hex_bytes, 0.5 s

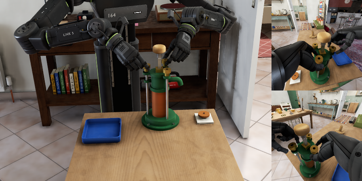R 14 428 1094, 60 77 22, 35 0 -94, 20, tips 13 16 105, 13 62 105, 5 37 62, -8 34 55, -18 33 50. L 90 426 1134, -64 76 -9, -13 1 99, 20, tips 13 -16 105, 13 -62 106, 5 -37 62, -8 -34 56, -18 -33 50. Base. Camera 649, -2 43 90, 100 4 0

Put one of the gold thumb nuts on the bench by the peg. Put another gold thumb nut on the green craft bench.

800800800800800800FFF8018217F48017D47F5800800800800800800800800800800800800800800800FFF80D7607E08198AF7D280C8007ED8028037EA7FD8007F3800800800
